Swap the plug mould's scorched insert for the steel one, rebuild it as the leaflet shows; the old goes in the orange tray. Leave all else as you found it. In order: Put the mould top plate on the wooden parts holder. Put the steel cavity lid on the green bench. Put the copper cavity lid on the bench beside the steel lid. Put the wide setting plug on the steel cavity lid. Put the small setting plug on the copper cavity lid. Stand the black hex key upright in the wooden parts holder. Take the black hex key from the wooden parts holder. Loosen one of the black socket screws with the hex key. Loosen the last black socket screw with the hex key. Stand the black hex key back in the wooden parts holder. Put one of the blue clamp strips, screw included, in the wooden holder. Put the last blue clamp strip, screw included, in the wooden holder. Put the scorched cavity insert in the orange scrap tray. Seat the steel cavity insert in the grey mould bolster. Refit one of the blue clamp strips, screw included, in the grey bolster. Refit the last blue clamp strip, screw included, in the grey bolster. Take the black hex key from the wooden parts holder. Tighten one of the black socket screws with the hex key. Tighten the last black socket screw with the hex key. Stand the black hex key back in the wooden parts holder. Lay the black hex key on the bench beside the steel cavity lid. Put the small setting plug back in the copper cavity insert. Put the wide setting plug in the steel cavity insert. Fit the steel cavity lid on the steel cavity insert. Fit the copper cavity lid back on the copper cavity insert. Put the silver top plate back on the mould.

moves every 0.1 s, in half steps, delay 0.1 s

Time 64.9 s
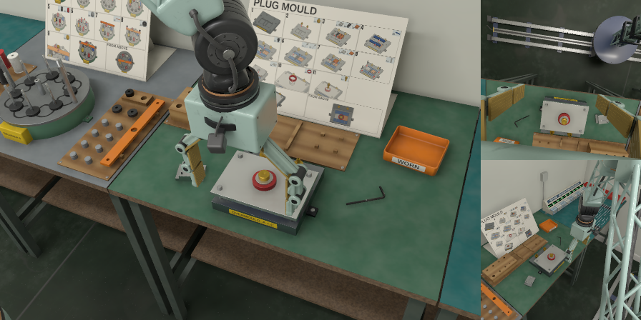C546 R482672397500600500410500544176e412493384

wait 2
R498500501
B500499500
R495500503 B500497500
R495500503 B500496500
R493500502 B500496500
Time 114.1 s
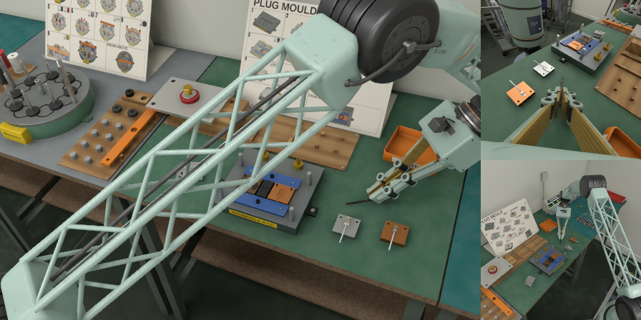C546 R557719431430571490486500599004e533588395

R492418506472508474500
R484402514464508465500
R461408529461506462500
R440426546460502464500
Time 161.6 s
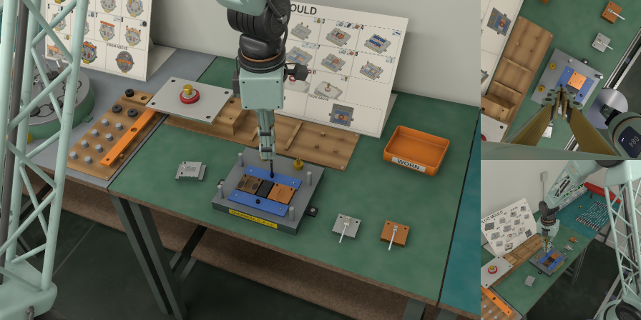C546 R495693447500600500497500400004e452514390

R503502497500414500500
R501502498500416500500
R501502498500432500500
R500502500500462500500
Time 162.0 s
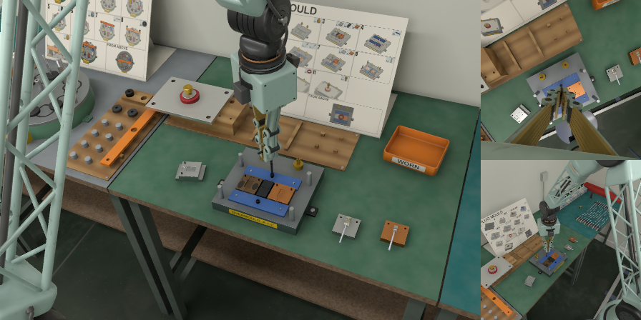C546 R495693446500600500555500416004e452514390

hold
hold
R500492500500514500500
R500484500500530500500
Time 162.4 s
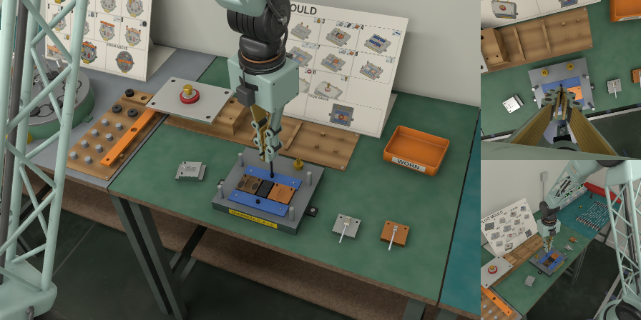C546 R495693446500600500568500427004e452514390

R499482498500550500500
R499486498500566500500
R499490496500574500500
R498490493500576500500
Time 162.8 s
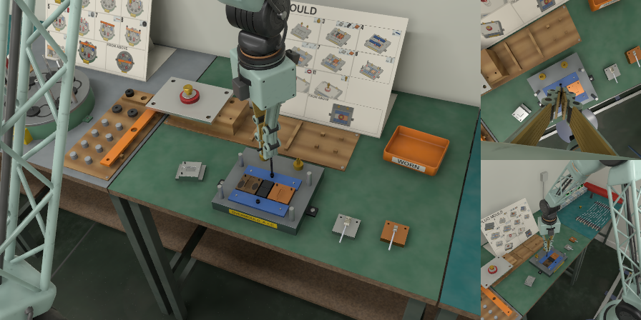C546 R495690446500600500541500409004e451513388

R498492493499576502500
R496490493499576502500
R496492493500574500500
R494492490498576499500
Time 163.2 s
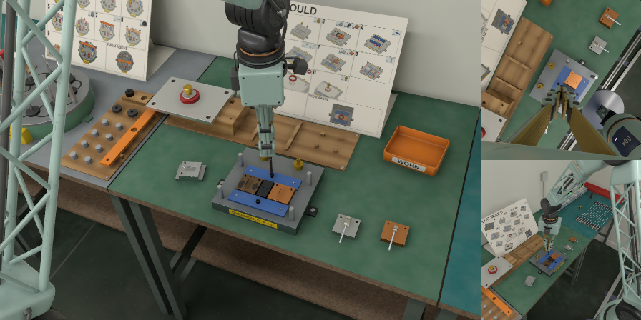C546 R495688444500600500487500401004e450511386

R497494489498576499500
R496494491498576499500
R496494491500576500500
R494494490500576500500
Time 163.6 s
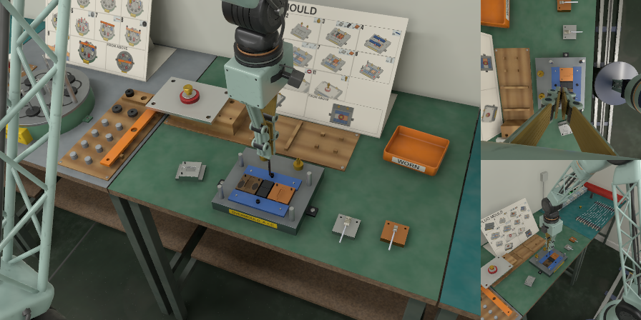C546 R494687442500600500437500422004e448510384

R495494488500576500500
R494496490500576500500
R496496491499576502500
R496496491499576502500
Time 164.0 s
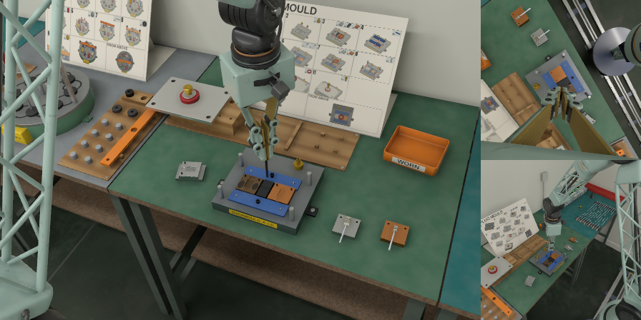C546 R493686440500600500406500466004e447509382

R497494489499576502500
R495494488500576500500
R495496488498576499500
R495496488498576499500
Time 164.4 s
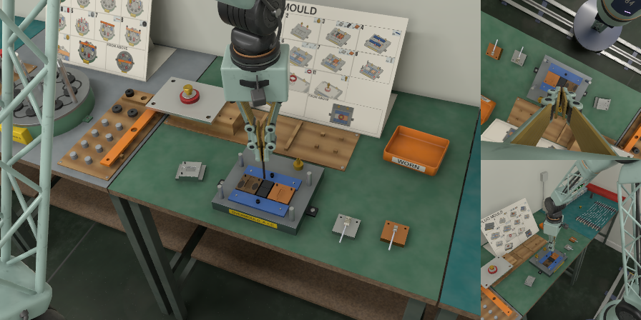C546 R492685438500600500402500520004e446508380

R496496491498576499500
R496496491500576500500
R496496491500576500500
R495494488500576500500
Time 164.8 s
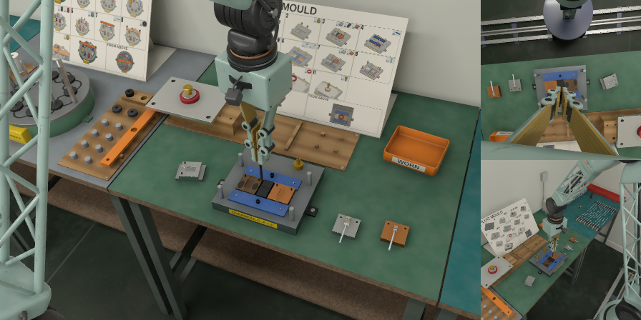C546 R491684436500600500427500568004e445507378

R495494488500578500500
R495496488500576500500
R494498490499576502500
R494496490499576502500
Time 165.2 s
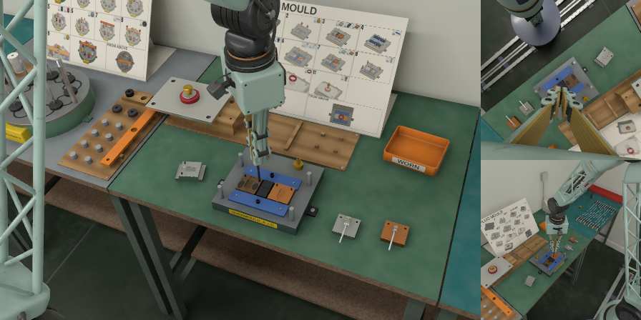C546 R490683434500600500474500596004e444506376

R496496491498576499500
R497496489498576499500
R494498490500576500500
R495498488500576500500
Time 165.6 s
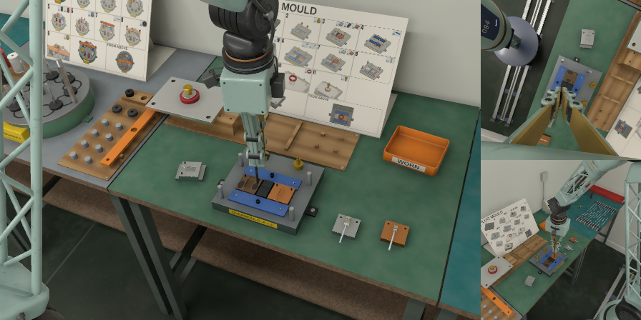C546 R489682432500600500528500596004e443505375

R495498488500576500500
R495500488500576500500
R494502490500576500500
R494502490500576500500
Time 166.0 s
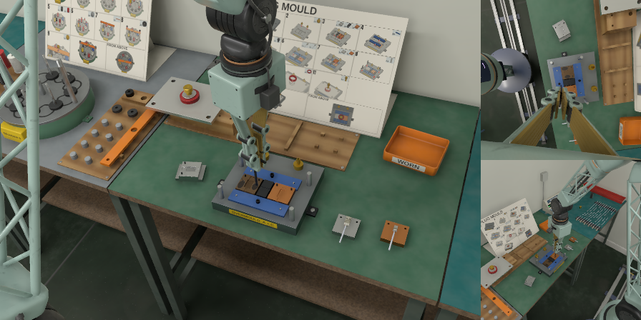C546 R488682429500600500574500567004e442504373

R496504491498576499500
R498508493498572499500
R499512498500556500500
R499514498500538500500
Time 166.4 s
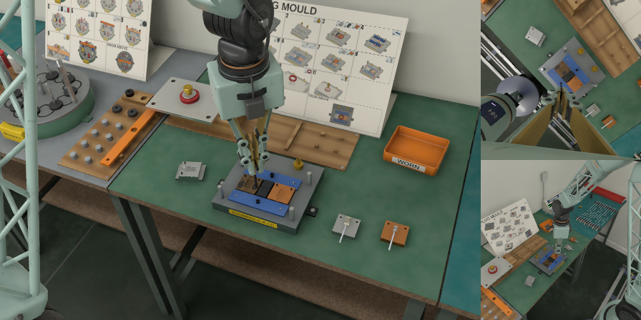C546 R487683427500600500598500520004e442504372

R499508498500520500500
R500504500
hold
hold
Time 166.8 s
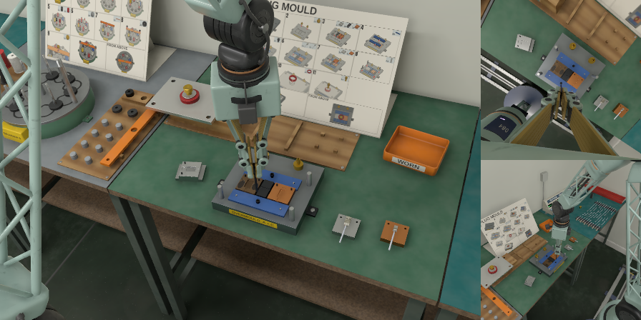C546 R487685427500600500600500502004e443505374

hold
hold
hold
R498514499500530500500
R498528501500560500500
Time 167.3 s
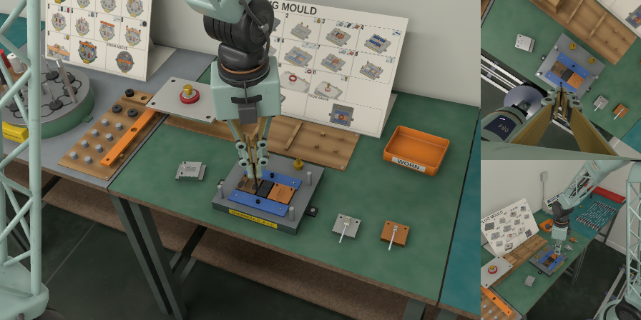C546 R487685427500600500600500502004e443505374

R498538501500572500500
R498534501502566501500
R498526499502544499500
R500516500
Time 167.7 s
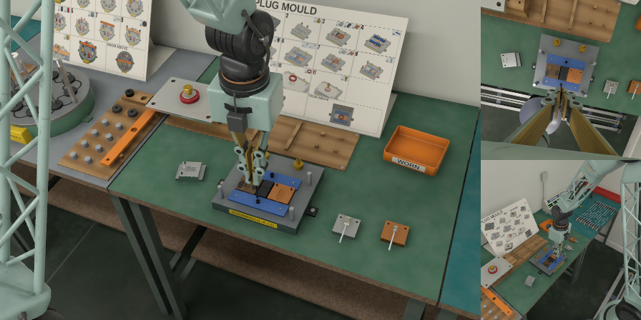C546 R487691427500600500591500458004e446507378

R498508499500494500500
R500508500500484500500
R502506501500480500500
R502504501500482500500
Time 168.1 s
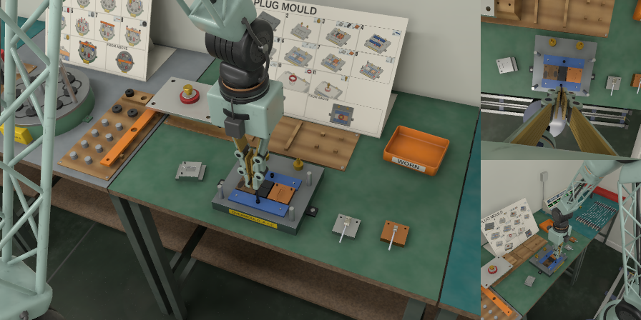C546 R487694427500600500590500456004e448508380

R500502500500488500500
R500502500
hold
hold
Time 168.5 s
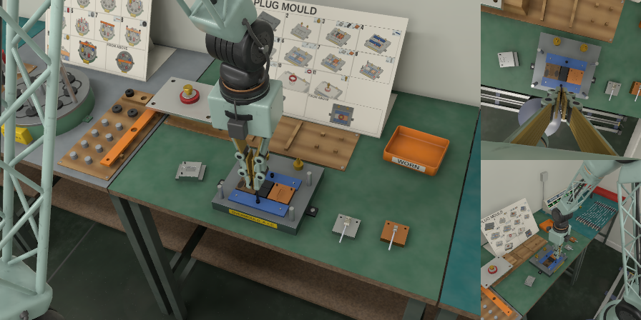C546 R487694427500600500593500464003e448508380

R502502501499466502500
R502502499500432500500
R504502499500414500500
R504502501500414500500
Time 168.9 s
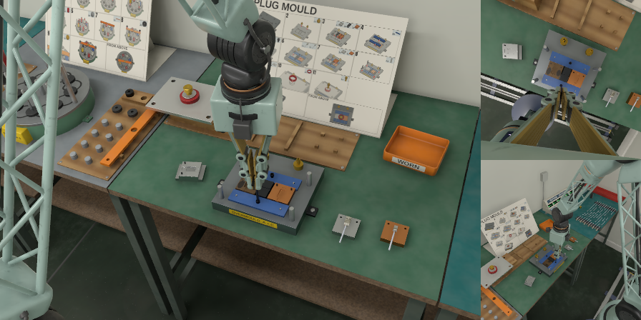C546 R487694427500600500599500486004e448509380

R504502501500414500500
R504502501500414500500
R502502501501414498500
R501502502500416500500
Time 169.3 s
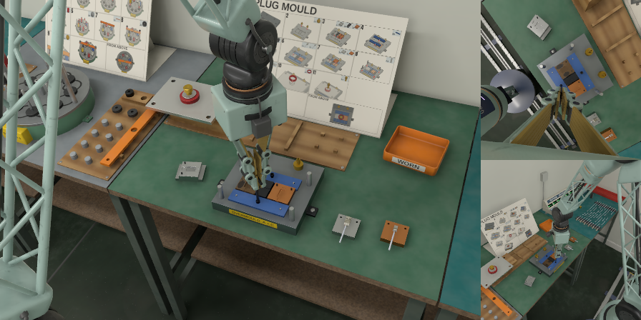C546 R488694427500600500589500546004e449509380

R501502502500416500500
R501502502500414500500
R501502502500414500500
R501502502500416500500
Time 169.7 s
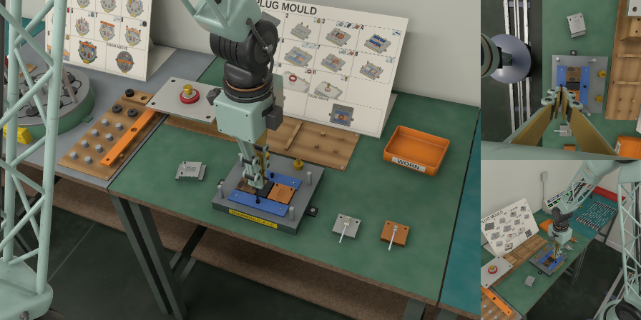C546 R488694428500600500546500589004e449509380

R501502502500416500500
R501502504500416500500
R499502504498414499500
R499502504498414499500
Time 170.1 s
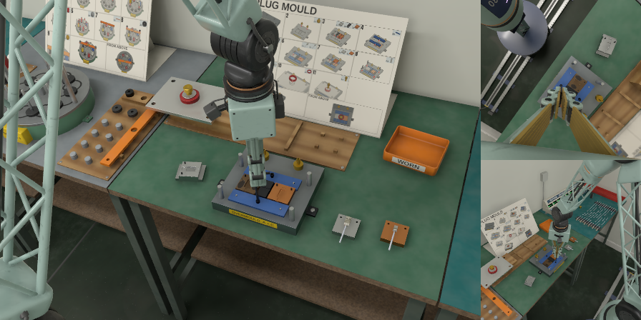C546 R488694428500600501487499599004e449509380

R499502502500414500500
R498502501502416501500
R499502502500416500500
R498502501501414498500
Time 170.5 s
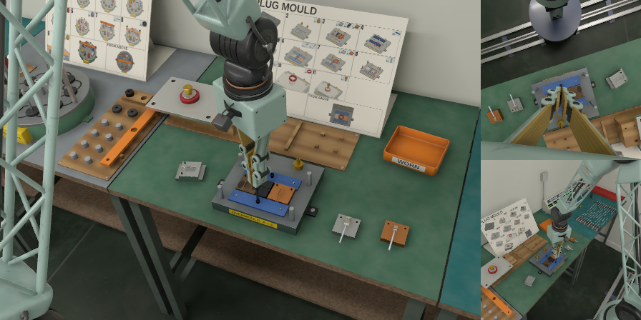C546 R488694429500600500432499574003e449509381

R498502501501414498500
R498502501500414500500
R498502501498414499500
R498502501498414499500
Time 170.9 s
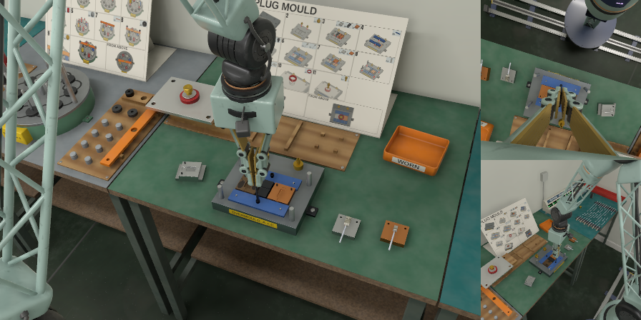C546 R488694429500600501402500521004e448509381

R496502499500416500500
R498502499500416500500
R498502499500414500500
R498502499500414500500
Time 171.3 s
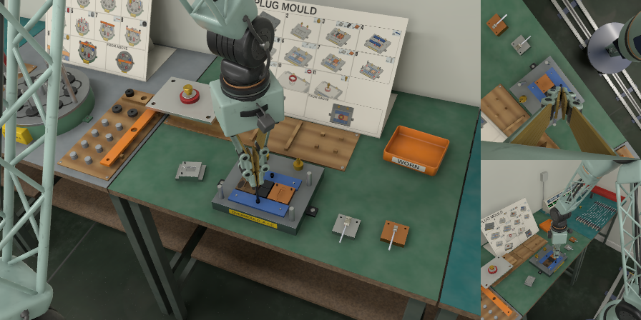C546 R487694429500600500408500462004e448509381

R499502498500416500500
R499502498502416501500
R499502498500416500500
R499502498500414500500
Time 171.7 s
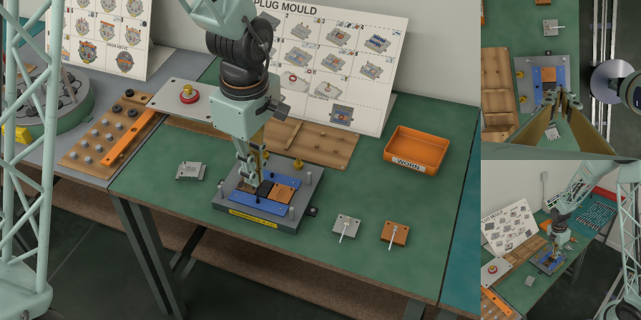C546 R486694429500600500447500415004e448509381

R499502498500414500500
R501502496502414501500
R501502496500416500500
R501502496500416500500
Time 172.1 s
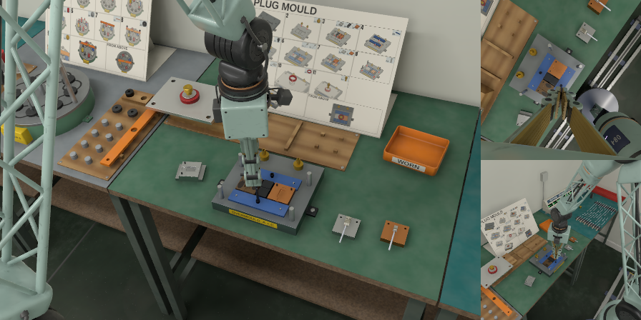C546 R486694428500600500506500400004e448508380

R501502498500414500500
R501502496500424500500
R501502498500456500500
hold
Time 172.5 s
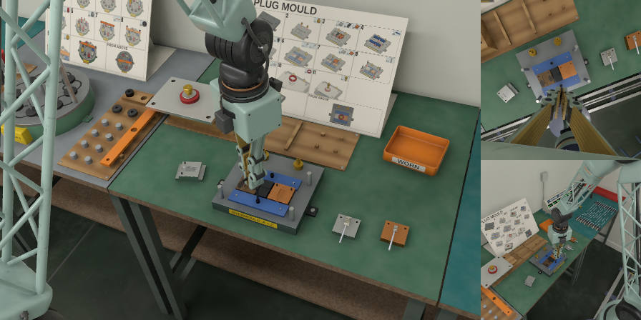C546 R486694428500600500560500420004e448508380

hold
R499494502500508500500
R499490502500518500500
R499488502500544500500
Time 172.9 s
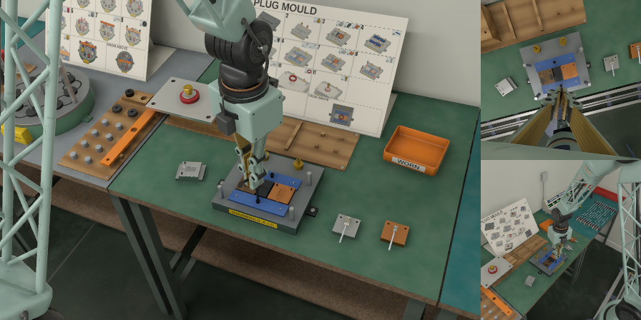C546 R486694428500600500564500423004e447508380

R499494502500568500500
R499498502499582502500
R499500504500584500500
R499500504500582500500
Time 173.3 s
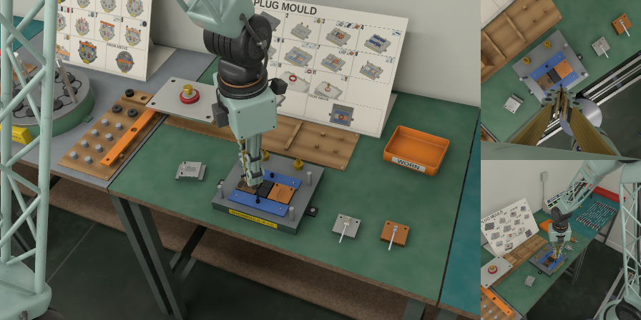C546 R486692428500600500527500404004e446508379

R499498504500582500500
R501500502500584500500
R501500502500586500500
R503500503500586500500
